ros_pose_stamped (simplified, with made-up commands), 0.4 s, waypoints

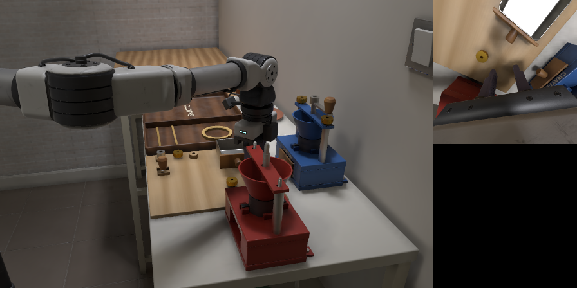R 847 139 902, 1 0 -100, 51 86 0, 36. Camera 810 -624 1328, -6 90 -44, 100 6 -1
pose: {position: {x: 0.8474, y: 0.1389, z: 0.9018}, orientation: {x: 0.263, y: 0.965, z: 0.001, w: 0.003}}
gripper: {position: 0.0358}

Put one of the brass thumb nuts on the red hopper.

pose: {position: {x: 0.8214, y: 0.1296, z: 0.9108}, orientation: {x: 0.217, y: 0.976, z: 0.001, w: 0.003}}
